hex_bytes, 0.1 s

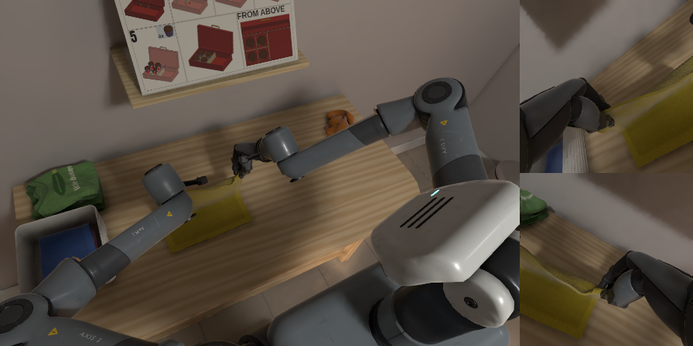R 22 829 591, -14 97 -20, -44 12 89, 0, tips 13 40 123, 24 54 124, 6 58 125, -13 50 121. L -169 834 495, 4 99 -9, 45 -10 -89, 0, tips 16 -37 125, 24 -52 125, 6 -52 125, -13 -48 121. Base. Camera 1757, 8 81 58, 100 -10 0

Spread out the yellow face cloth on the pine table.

7E888F86580B7FF801FFF800800800800800800800800800800800800804779860800800800FFF800800800800800800800800800800800800800800800
